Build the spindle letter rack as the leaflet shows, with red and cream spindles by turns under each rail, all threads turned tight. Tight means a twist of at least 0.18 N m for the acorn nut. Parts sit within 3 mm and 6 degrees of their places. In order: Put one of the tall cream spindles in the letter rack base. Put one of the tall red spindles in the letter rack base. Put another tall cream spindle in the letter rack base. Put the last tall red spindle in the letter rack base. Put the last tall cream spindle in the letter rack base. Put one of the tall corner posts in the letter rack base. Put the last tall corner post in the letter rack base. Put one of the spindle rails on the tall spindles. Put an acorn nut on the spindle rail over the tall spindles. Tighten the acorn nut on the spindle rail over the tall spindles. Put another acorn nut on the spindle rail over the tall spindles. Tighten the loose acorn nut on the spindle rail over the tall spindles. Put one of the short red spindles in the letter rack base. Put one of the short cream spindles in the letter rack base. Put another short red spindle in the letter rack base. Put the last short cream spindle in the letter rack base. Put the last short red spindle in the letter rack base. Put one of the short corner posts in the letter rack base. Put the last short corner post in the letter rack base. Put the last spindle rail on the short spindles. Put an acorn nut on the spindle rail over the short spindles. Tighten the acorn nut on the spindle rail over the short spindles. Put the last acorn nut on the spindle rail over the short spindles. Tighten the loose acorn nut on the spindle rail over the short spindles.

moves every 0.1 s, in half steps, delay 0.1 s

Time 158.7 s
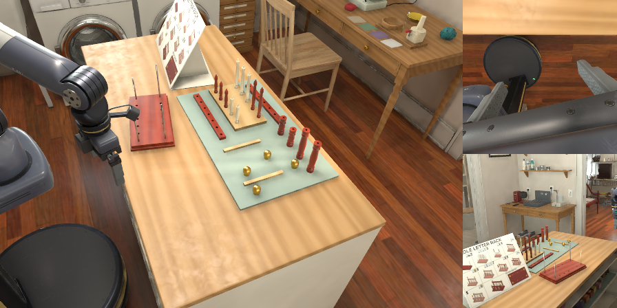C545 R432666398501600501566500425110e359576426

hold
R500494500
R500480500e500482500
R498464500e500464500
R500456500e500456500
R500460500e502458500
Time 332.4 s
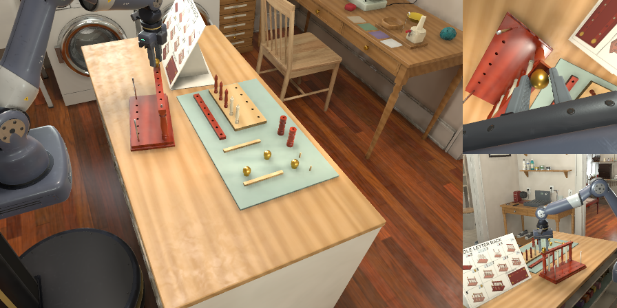C545 R440679539499600500518500598031e395586475

R499498497500392500500
R499498497500396500500
R499498497500408500500
R499498497500446500500
R499498497502482501500
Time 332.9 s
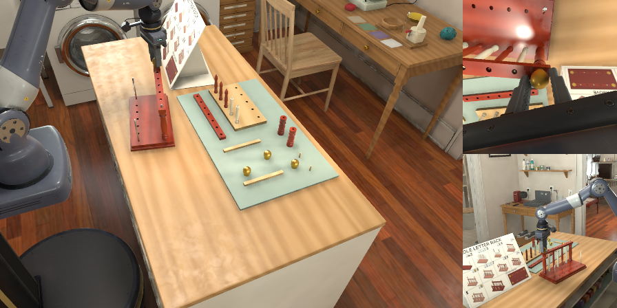C545 R440679539500600500439500579031e395586475

hold
R500498496500500500469
hold
hold
hold
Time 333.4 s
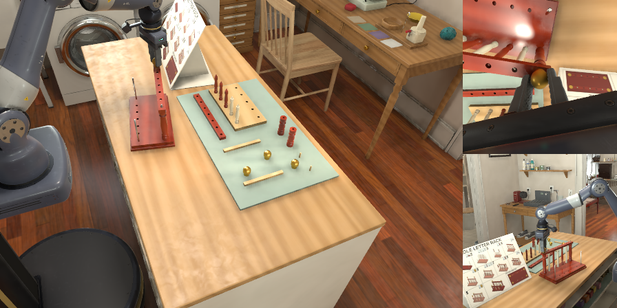C545 R440679539499600500438500578025e395586475

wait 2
R499498497500528500500
R499498497500560500500
R499498497500584500500
R499498497500600500500
R499498497500608500500
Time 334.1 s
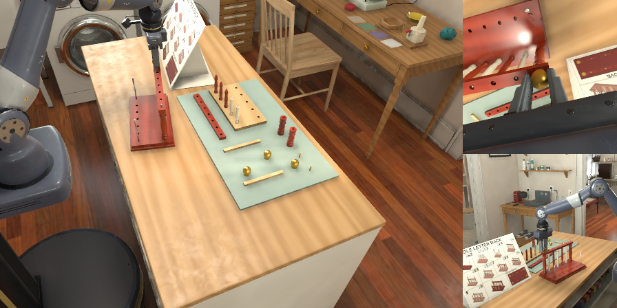C545 R440679539499600500483500598025e395586475

R499498497500606500500
R499498497498610499500
R499498497498610499500
R499498497501608498500
R499498497501608498500
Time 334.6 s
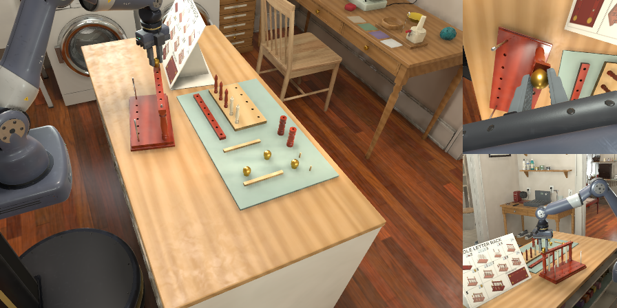C545 R440679538499600500575500566025e395586475

R501498498500608500500
R501498498500608500500
R501498498500608500500
R501498498501608498500
R501498498499608497500
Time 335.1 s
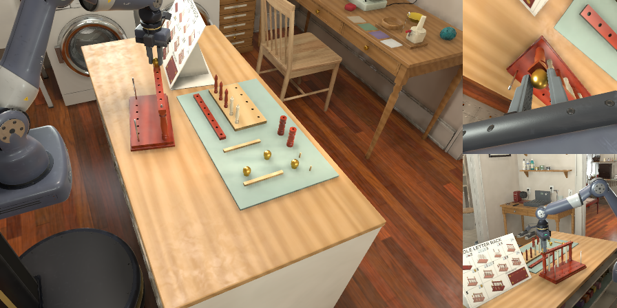C545 R440679538499600500595501468025e395586475

R501498498498606499500
R501498498501590498500
R501498498501574498500
R501498498501566498500
R501498498501566498500
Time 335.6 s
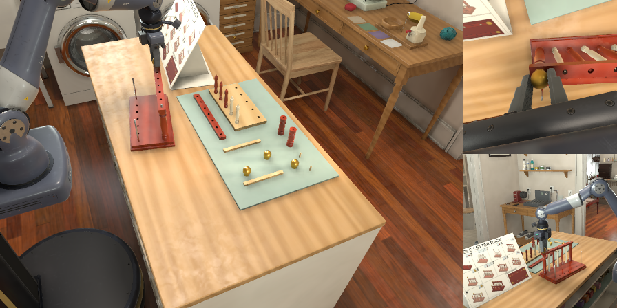C545 R440679539499600500532500405025e395586475

R501498498500564500500
R501498498500564500500
R501498498501566498500
R501498498499566497500
R501498498500564500500
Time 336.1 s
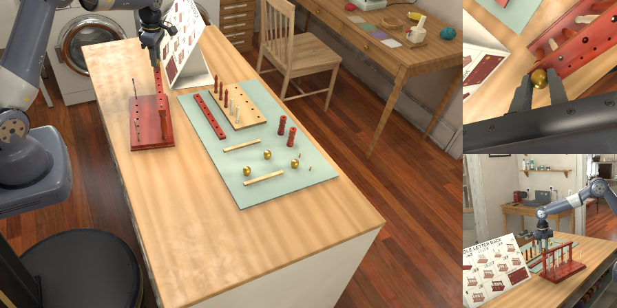C545 R440679539499600500476500403025e395586475

R501498498500566500500
R501498498500566500500
R499498497501564498500
R499498497501548498500
R499498497500484500500
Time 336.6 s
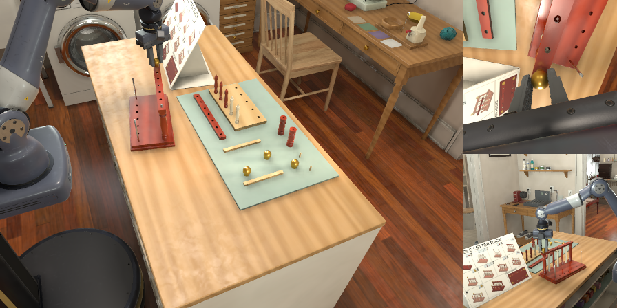C545 R440679538500600500424500435025e395586475

hold
hold
hold
hold
R499498497500514500500
R499498497500532500500
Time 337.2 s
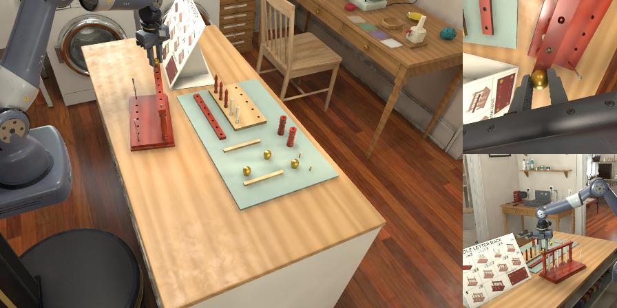C545 R440679538499600500434500425025e395586475

R499498497500540500500
R499498497500538500500
R499498497500524500500
hold
hold
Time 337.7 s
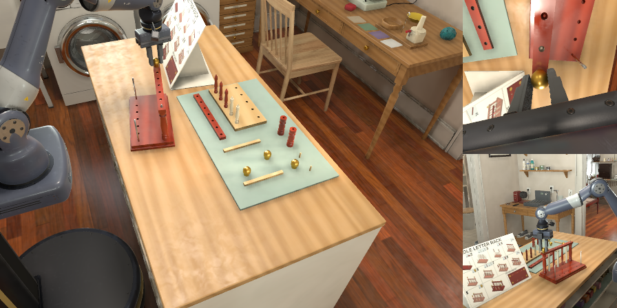C545 R440679538499600500415499447025e395586475

R499498497500502500510
R499498497500502500508
hold
hold
R499494497
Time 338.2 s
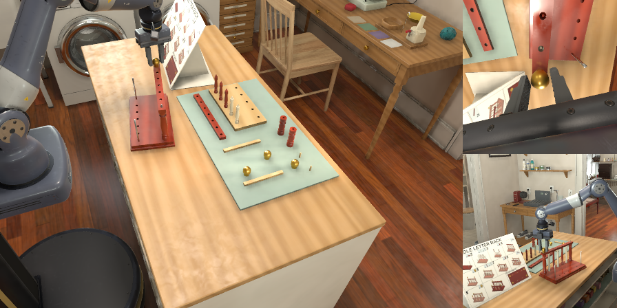C545 R440679538499600500415499447033e395586475

R499466497
R504444493500498500500
R530466471497490498500
R559502451492482493509
R577524438489478491500
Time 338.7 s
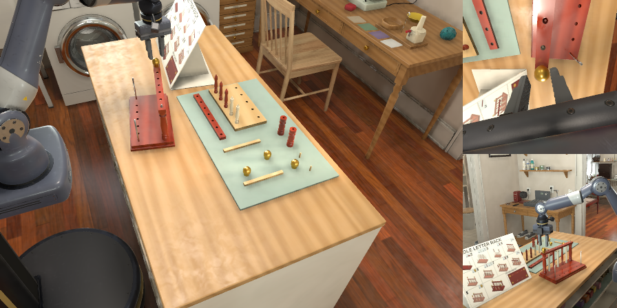C545 R444672535501600498418499443033e396585472

R583526433489476491500
R583524433490476490500
R583524433490476490500
R586524432490476490500
R585524434491476488500
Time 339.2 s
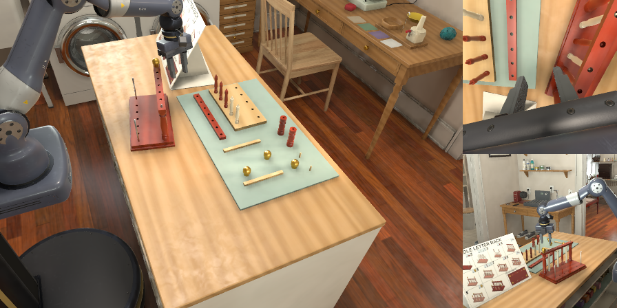C545 R465679518510599490431499427042e404587469

R584524435492474486500
R585524434492474486500
R585524434492476486500
R584522435492476486500
R586524435493474484500
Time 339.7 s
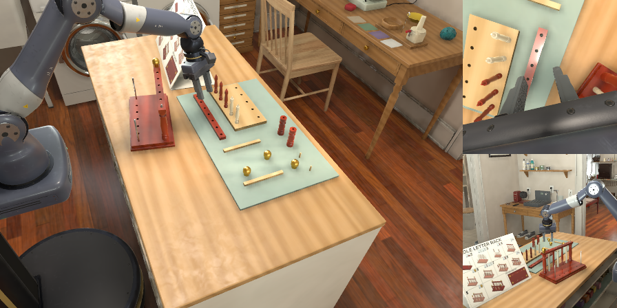C545 R491687498526596485452499412042e415592463

R585522436495476485500
R585524436496476486500
R584524438497474485500
R584522438497474485500
R584522438497476485500
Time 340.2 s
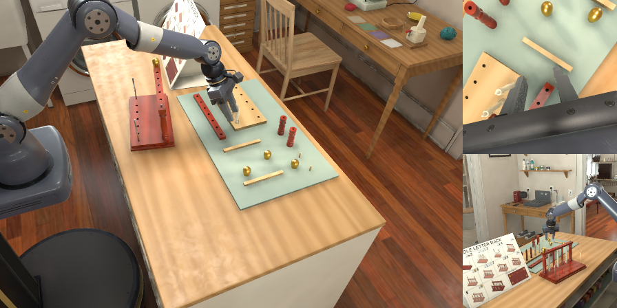C545 R512693482539591488472500404042e423596457

R583524440497476485500
R582522441500476484500
R583522440500476484500
R585524441500474484500
R584526447502474485500
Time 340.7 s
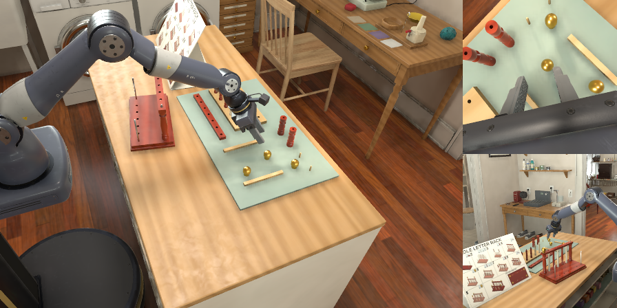C545 R536700465554584497496500400042e434606447

R580530454504476486500
R564534473503480488500
R550536490502486489500
R525520501
R508506502502498497500
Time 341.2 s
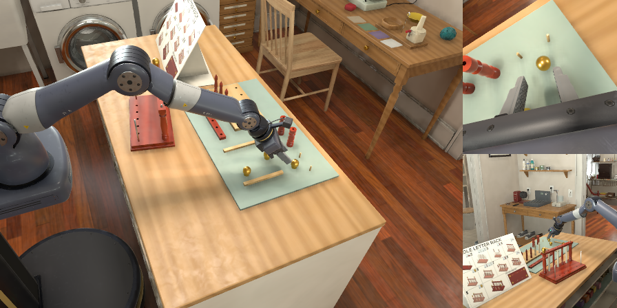C545 R555709454562577510516500401042e445623438

R499496502
hold
hold
R500500496
R502500492
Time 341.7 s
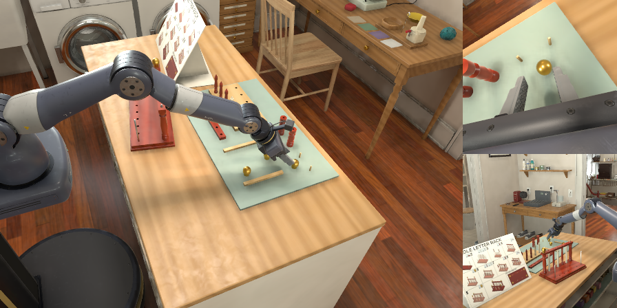C545 R556710455564576511516500401042e445624438

R503500490
R504502493
R505506496
R505506499
R506506501
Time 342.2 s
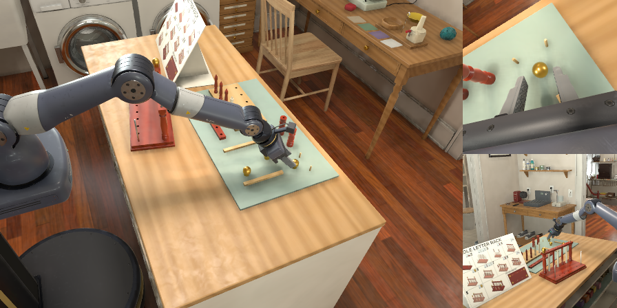C545 R558712453563577511516500401042e446626437

R504508500
R504508500
R506504501
R506506501
R504508500
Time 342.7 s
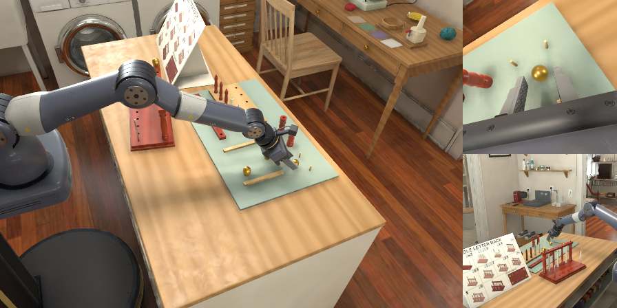C545 R560714453563577511516500401042e447630437

R506506501
R506504501
R504508500
R504508500
R506506501
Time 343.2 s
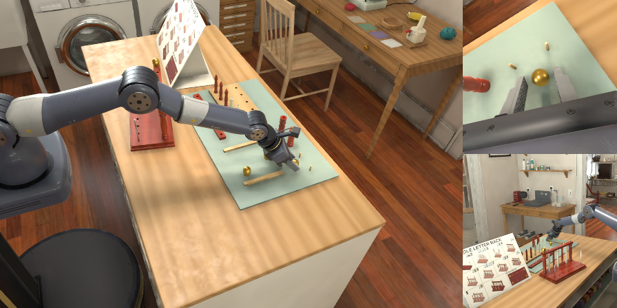C545 R562717454563577511516500401042e448636437

hold
R500500500
hold
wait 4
R497498501
hold
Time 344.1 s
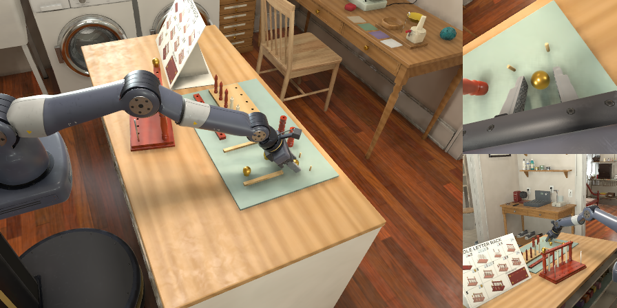C545 R563718454563577511516500401042e449638438

hold
R498496499500500500460
R498496499500500500460
R498498499500500500464
hold
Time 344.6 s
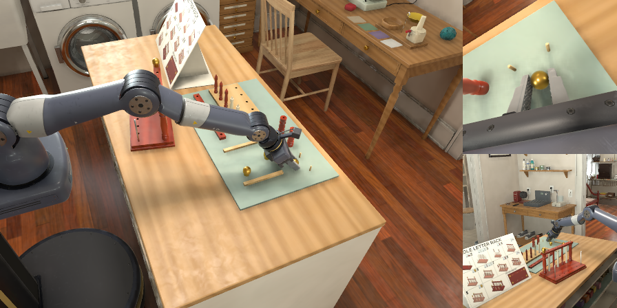C545 R563717454563577511516500401025e448637438

hold
R498494499
R498484499
R484460500500494500500
R463438504500484500500
R438430511500476500500
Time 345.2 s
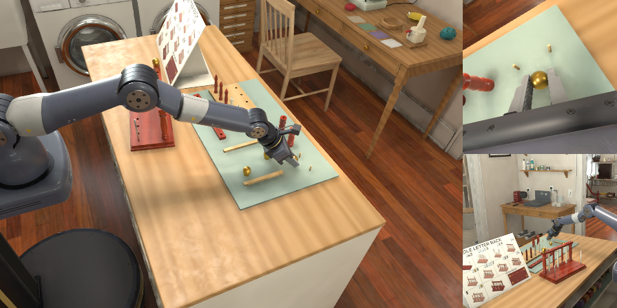C545 R560712454563577513520500402025e448633437

R417444516502472501500
R405456524502472501500
R400462525500470500500
R398464529500470500500
R399464527502472501500
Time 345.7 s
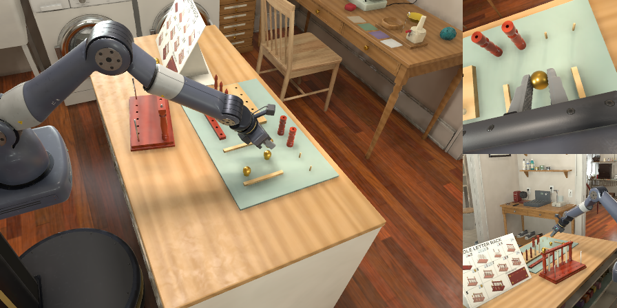C545 R537698460558576528544500410025e436605435

R397464526501470503500
R398466524501470503500
R400466525502472501500
R399464527502472501500
R397464526500470500500
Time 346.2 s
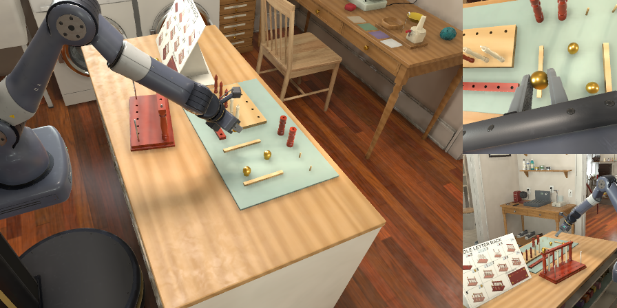C545 R510689467549576543565501424025e421587434

R395464525500470500500
R398466524502472501500
R396466523502470501500
R396464523502470501500
R399466522499472502500
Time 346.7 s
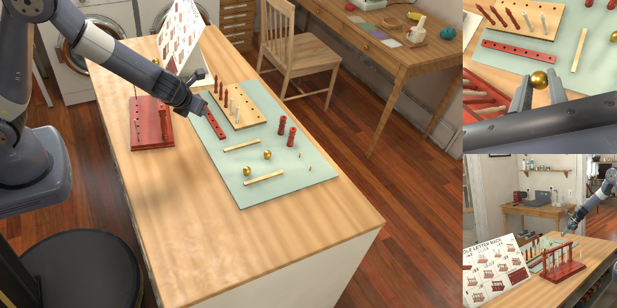C545 R479678475534576555585501447025e401572432

R398466524499472502500
R398466524502472501500
R411476518502474501500
R434492515500480500500
R462500510499488502500
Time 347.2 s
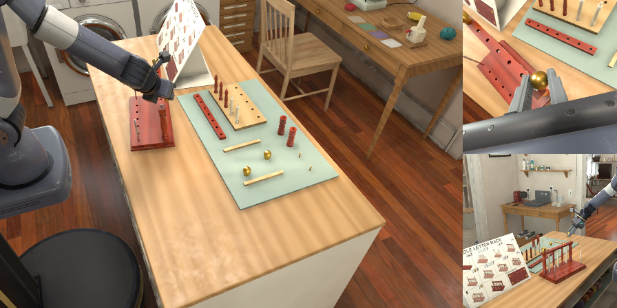C545 R456671481522576561594500466025e387566431

R485500503
R497500498502498501500
hold
R500500500
hold
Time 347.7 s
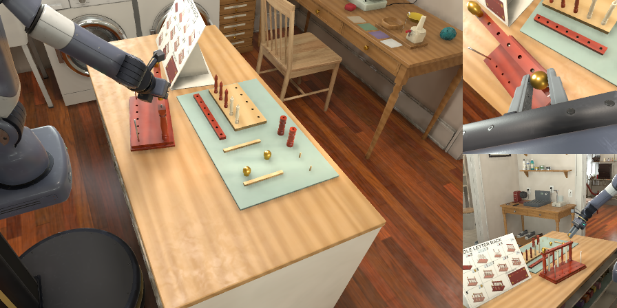C545 R453672482519576562595501470025e385566431

R501502498
R501506498
R501508498
R501510498
R500510496
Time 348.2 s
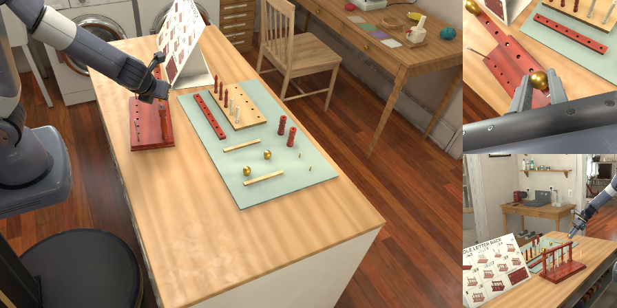C545 R453673482519576562595501470025e386566431

R500510496
R501510498
R500510500
R498510499
R498510499
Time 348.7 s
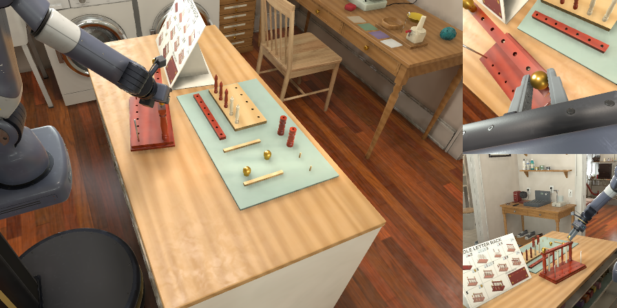C545 R454676481519576562595501470025e388567432

R498498499
hold
R501500498
R501500498
hold
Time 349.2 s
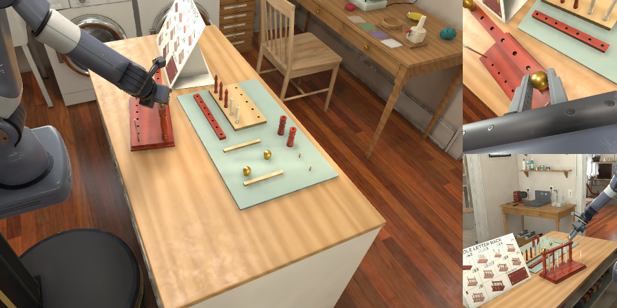C545 R454676481519576562595501470025e389567432

hold
hold
R500502500
R500504500
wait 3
R498502499
R498504499
R498510499
R498514499
R498500499
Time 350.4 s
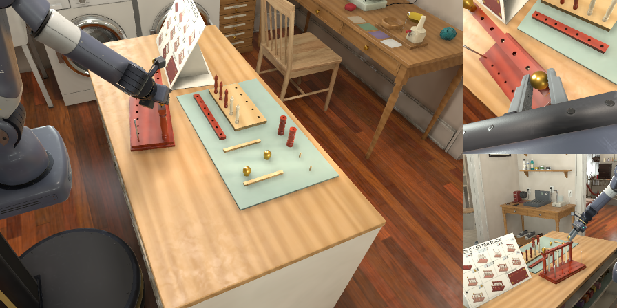C545 R454676481519575563595501470025e389567432

hold
hold
R501498498
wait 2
R498488499
R498478499
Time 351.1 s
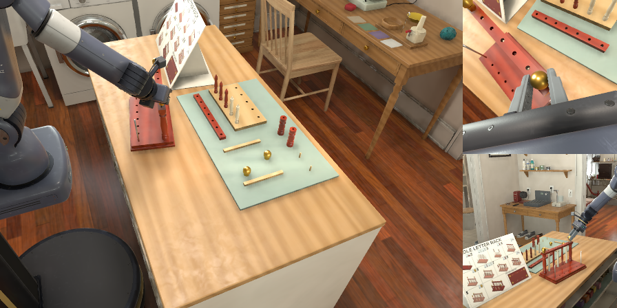C545 R454676481519576562595501470025e389567432

R498482499
hold
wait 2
R499500497
hold
R499504497
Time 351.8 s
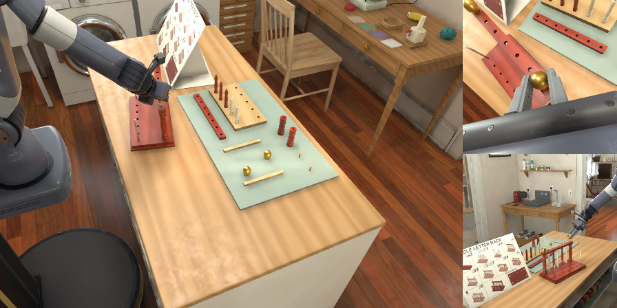C545 R453673481519576562595501470025e386566431

R499508497
R499510497
R499510497
R498510499
R498508499
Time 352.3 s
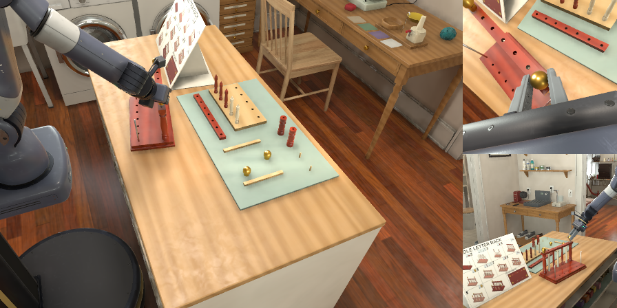C545 R453676481519576562595501470025e389567431

R500510500
R501510498
R501508498
R500498500
hold
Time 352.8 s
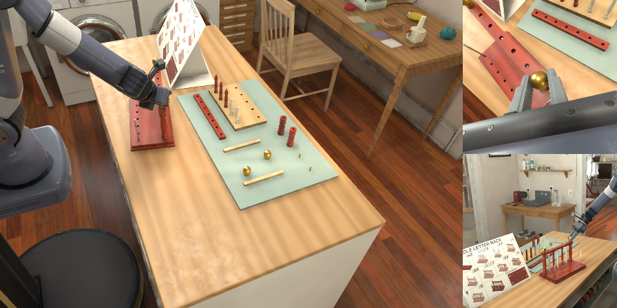C545 R453678481519576562595501470025e390568432

hold
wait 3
R500500500500500500510
R500500500500500500508
hold
hold
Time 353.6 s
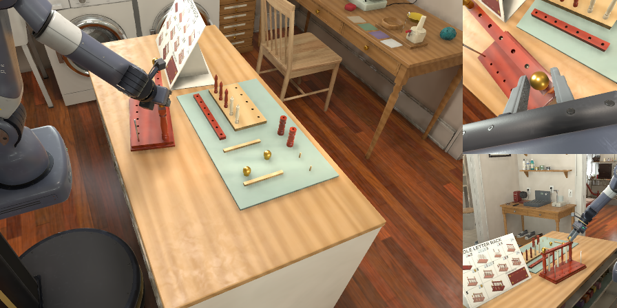C545 R453678481519576562595501470033e390568432

R499500497497500501500
R499500497489500503500
R499500497480500507500
R498502496472500509500
R498502496464500509500
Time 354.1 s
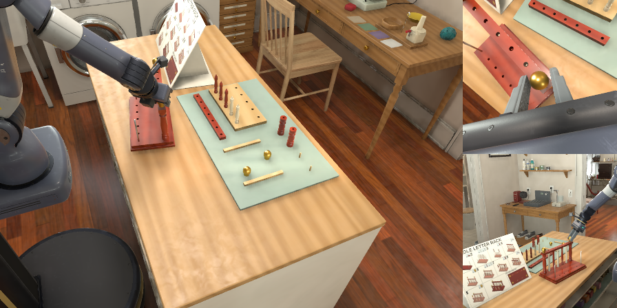C545 R453678481516583554595501470033e389567433

R499502495463500508500
R501500494464500509500
R501500494464500509500
R499500495463502508500
R499498495464502509500
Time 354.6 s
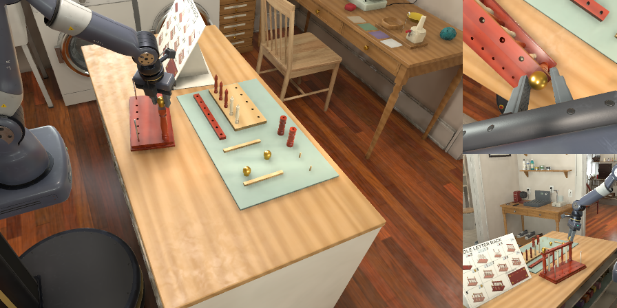C545 R453679480507597523595501470033e389568438

R499498495467500509500
R500498496475500507500
R499498497484500504500
hold
hold
